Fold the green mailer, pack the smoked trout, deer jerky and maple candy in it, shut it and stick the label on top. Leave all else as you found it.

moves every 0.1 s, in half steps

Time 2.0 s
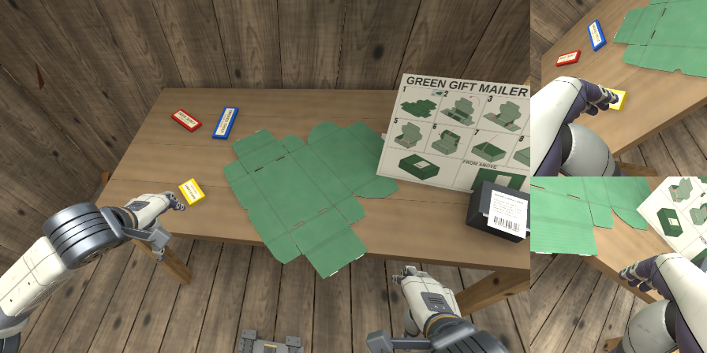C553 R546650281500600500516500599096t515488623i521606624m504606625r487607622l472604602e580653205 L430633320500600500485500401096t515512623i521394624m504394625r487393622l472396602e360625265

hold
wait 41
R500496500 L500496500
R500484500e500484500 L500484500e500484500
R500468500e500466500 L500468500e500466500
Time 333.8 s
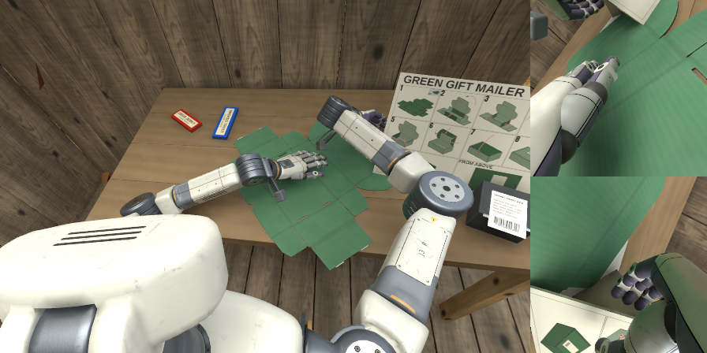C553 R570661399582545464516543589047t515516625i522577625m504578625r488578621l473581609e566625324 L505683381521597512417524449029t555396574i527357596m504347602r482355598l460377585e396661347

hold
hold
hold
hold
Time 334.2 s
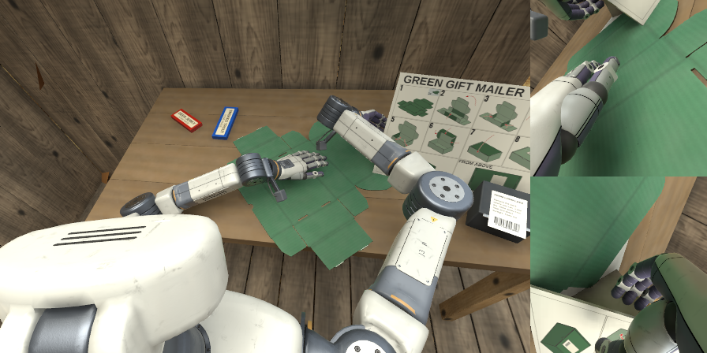C553 R570661399582545464516543589047t515516625i522577625m504578625r488578621l473581609e566625324 L505683381521597512417524449029t555396574i527357596m504347602r482355598l460377585e396661347

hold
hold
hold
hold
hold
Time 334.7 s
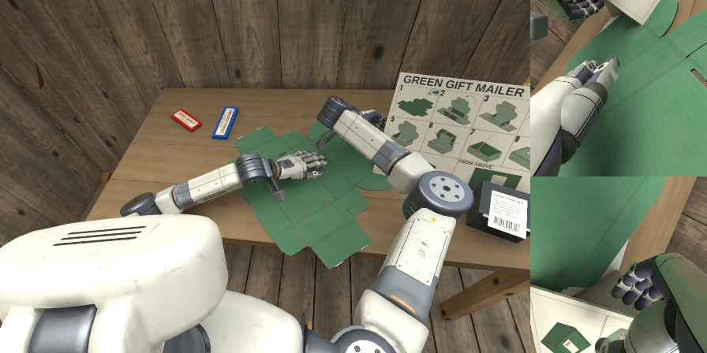C553 R570661399582545464516543589047t515516625i522577625m504578625r488578621l473581609e566625324 L505683381521597512417524449029t555396574i527357596m504347602r482355598l460377585e396661347

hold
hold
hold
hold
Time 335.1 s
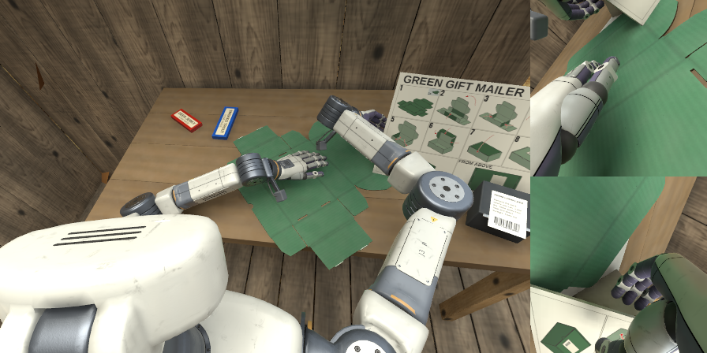C553 R570661399582545464516543589047t515516625i522577625m504578625r488578621l473581609e566625324 L505683381521597512417524449029t555396574i527357596m504347602r482355598l460377585e396661347

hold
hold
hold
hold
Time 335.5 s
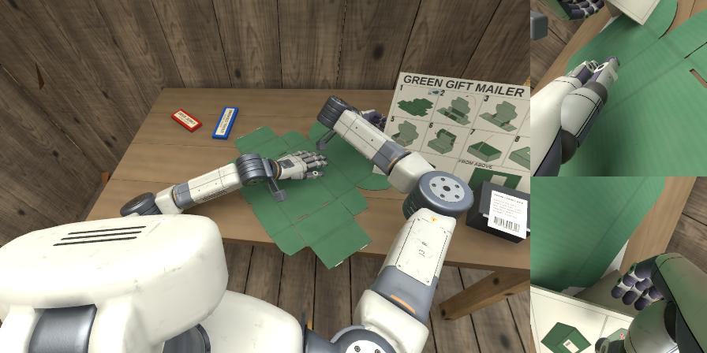C553 R570661399582545464516543589047t515516625i522577625m504578625r488578621l473581609e566625324 L505683381521597512417524449029t555396574i527357596m504347602r482355598l460377585e396661347

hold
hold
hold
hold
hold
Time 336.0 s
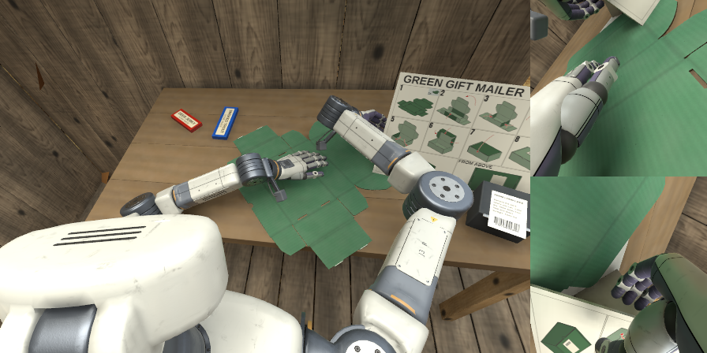C553 R570661399582545464516543589047t515516625i522577625m504578625r488578621l473581609e566625324 L505683381521597512417524449029t555396574i527357596m504347602r482355598l460377585e396661347

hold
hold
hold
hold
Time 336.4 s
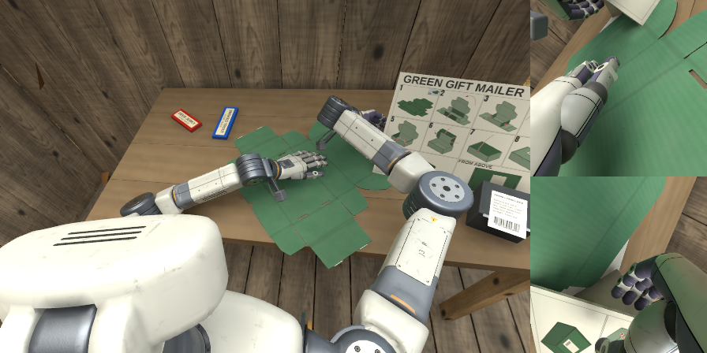C553 R570661399582545464516543589047t515516625i522577625m504578625r488578621l473581609e566625324 L505683381521597512417524449029t555396574i527357596m504347602r482355598l460377585e396661347

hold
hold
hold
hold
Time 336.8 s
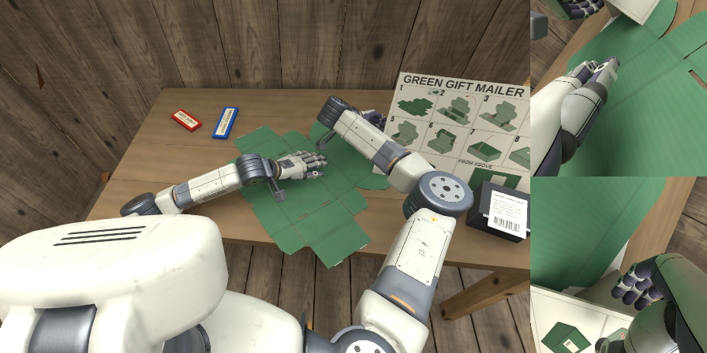C553 R570661399582545464516543589047t515516625i522577625m504578625r488578621l473581609e566625324 L505683381521597512417524449029t555396574i527357596m504347602r482355598l460377585e396661347

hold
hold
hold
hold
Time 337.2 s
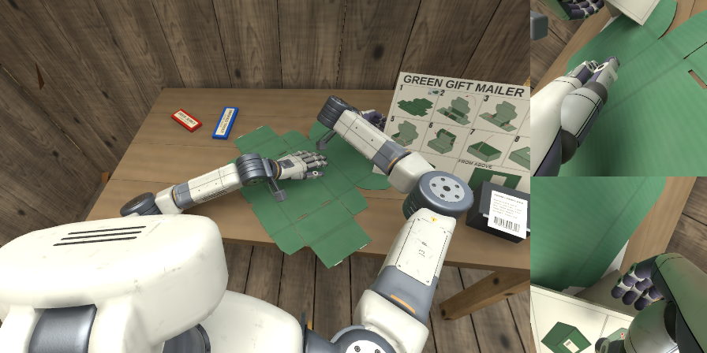C553 R570661399582545464516543589047t515516625i522577625m504578625r488578621l473581609e566625324 L505683381521597512417524449029t555396574i527357596m504347602r482355598l460377585e396661347

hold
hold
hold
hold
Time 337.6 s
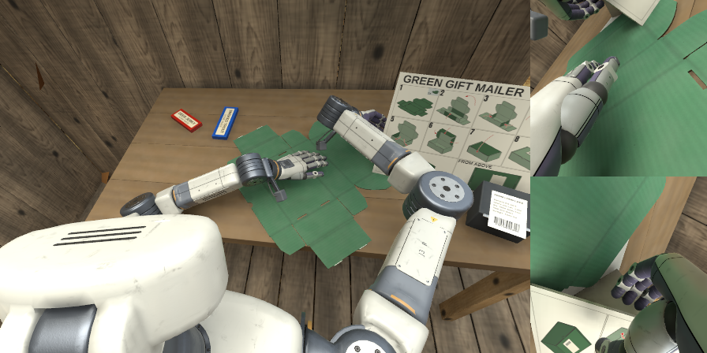C553 R570661399582545464516543589047t515516625i522577625m504578625r488578621l473581609e566625324 L505683381521597512417524449029t555396574i527357596m504347602r482355598l460377585e396661347

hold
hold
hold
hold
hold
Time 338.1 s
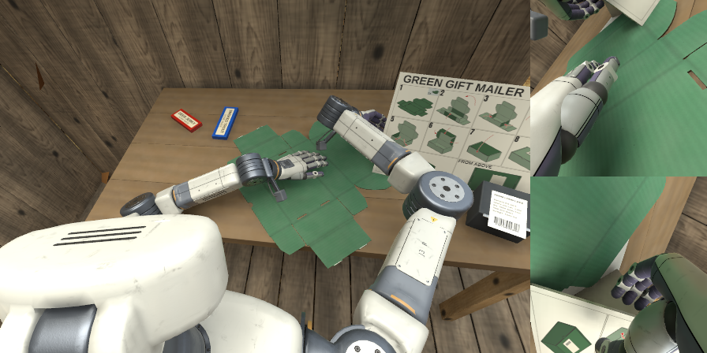C553 R570661399582545464516543589047t515516625i522577625m504578625r488578621l473581609e566625324 L505683381521597512417524449029t555396574i527357596m504347602r482355598l460377585e396661347

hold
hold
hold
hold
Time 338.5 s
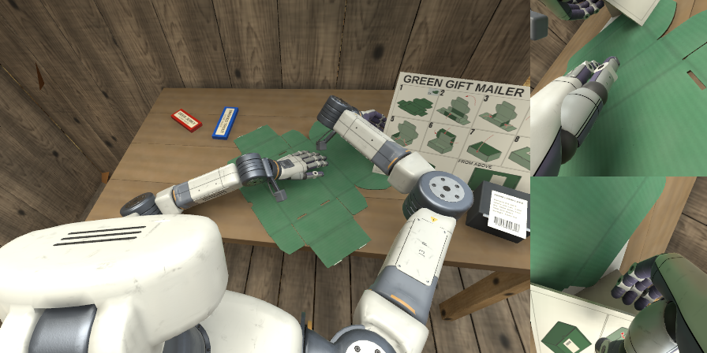C553 R570661399582545464516543589047t515516625i522577625m504578625r488578621l473581609e566625324 L505683381521597512417524449029t555396574i527357596m504347602r482355598l460377585e396661347

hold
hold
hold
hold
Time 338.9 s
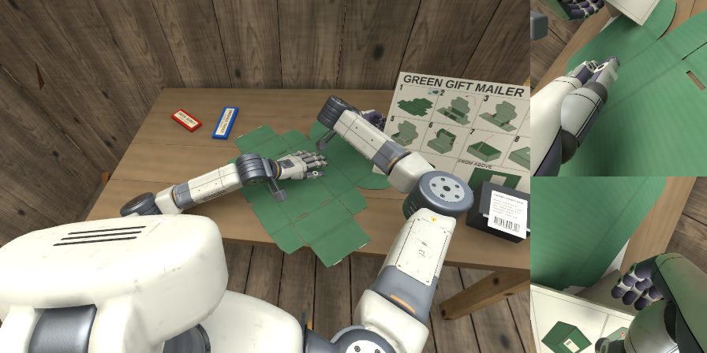C553 R570661399582545464516543589047t515516625i522577625m504578625r488578621l473581609e566625324 L505683381521597512417524449029t555396574i527357596m504347602r482355598l460377585e396661347

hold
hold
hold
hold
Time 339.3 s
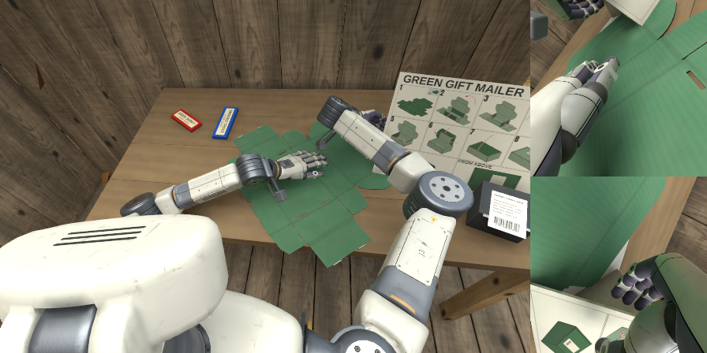C553 R570661399582545464516543589047t515516625i522577625m504578625r488578621l473581609e566625324 L505683381521597512417524449029t555396574i527357596m504347602r482355598l460377585e396661347

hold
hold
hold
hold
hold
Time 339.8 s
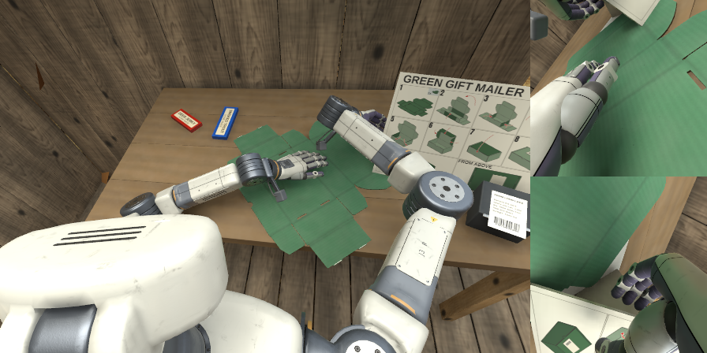C553 R570661399582545464516543589047t515516625i522577625m504578625r488578621l473581609e566625324 L505683381521597512417524449029t555396574i527357596m504347602r482355598l460377585e396661347

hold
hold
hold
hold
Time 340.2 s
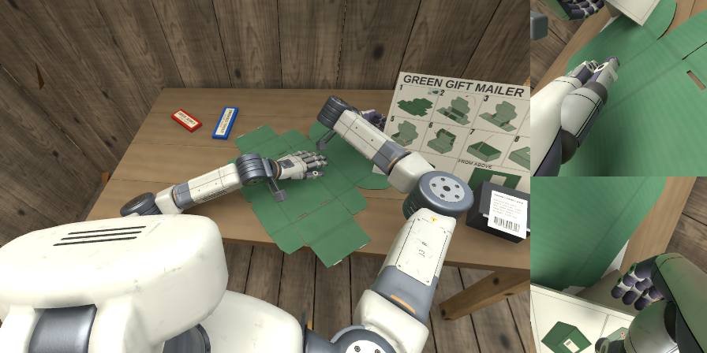C553 R570661399582545464516543589047t515516625i522577625m504578625r488578621l473581609e566625324 L505683381521597512417524449029t555396574i527357596m504347602r482355598l460377585e396661347

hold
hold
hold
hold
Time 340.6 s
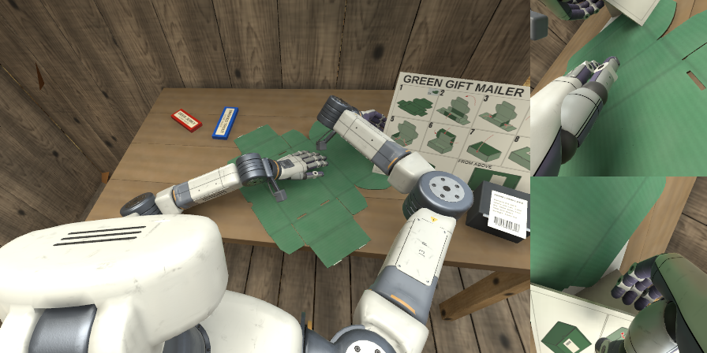C553 R570661399582545464516543589047t515516625i522577625m504578625r488578621l473581609e566625324 L505683381521597512417524449029t555396574i527357596m504347602r482355598l460377585e396661347

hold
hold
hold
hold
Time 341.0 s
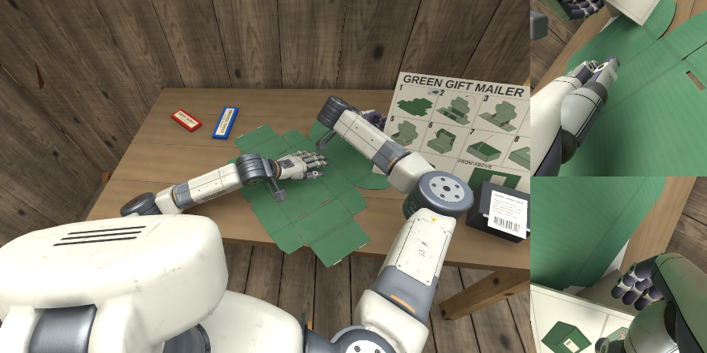C553 R570661399582545464516543589047t515516625i522577625m504578625r488578621l473581609e566625324 L505683381521597512417524449029t555396574i527357596m504347602r482355598l460377585e396661347

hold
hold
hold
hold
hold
